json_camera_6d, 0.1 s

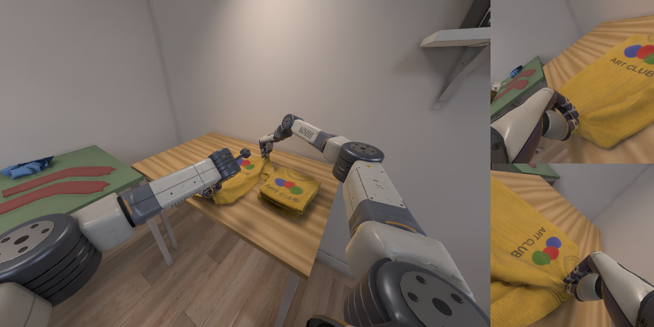R 102 -41 846, -4 82 57, -79 -37 48, 0, tips 14 40 125, 24 50 126, 3 51 126, -13 47 122, -28 49 109. L -113 103 609, 4 77 64, 72 42 -55, 0, tips 17 -44 122, 22 -58 125, 4 -55 125, -12 -52 121, -28 -54 109. Base. Head -36 32. Camera 463, 0 -85 -52
{"right": {"position": [0.102, -0.041, 0.846], "rotation": [-0.608, 0.433, -0.666, -0.793, -0.375, 0.480], "gripper": 0.000, "thumb": [0.014, 0.040, 0.125], "index": [0.024, 0.050, 0.126], "middle": [0.003, 0.051, 0.126], "ring": [-0.013, 0.047, 0.122], "little": [-0.028, 0.049, 0.109]}, "left": {"position": [-0.113, 0.103, 0.609], "rotation": [0.689, -0.487, 0.538, 0.724, 0.419, -0.548], "gripper": 0.000, "thumb": [0.017, -0.044, 0.122], "index": [0.022, -0.058, 0.125], "middle": [0.004, -0.055, 0.125], "ring": [-0.012, -0.052, 0.121], "little": [-0.028, -0.054, 0.109]}, "base": [0.000, 0.000, 0.000], "head": [-0.621, 0.550]}

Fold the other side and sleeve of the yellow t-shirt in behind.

{"right": {"position": [0.102, -0.055, 0.839], "rotation": [-0.608, 0.432, -0.666, -0.792, -0.388, 0.471], "gripper": 0.000, "thumb": [0.017, 0.063, 0.116], "index": [0.019, 0.037, 0.121], "middle": [0.004, 0.044, 0.122], "ring": [-0.013, 0.048, 0.122], "little": [-0.028, 0.049, 0.109]}, "left": {"position": [-0.113, 0.089, 0.601], "rotation": [0.690, -0.491, 0.532, 0.723, 0.433, -0.538], "gripper": 0.000, "thumb": [0.017, -0.054, 0.117], "index": [0.021, -0.047, 0.121], "middle": [0.005, -0.052, 0.123], "ring": [-0.012, -0.052, 0.121], "little": [-0.028, -0.054, 0.109]}, "base": [0.000, 0.000, 0.000], "head": [-0.618, 0.551]}
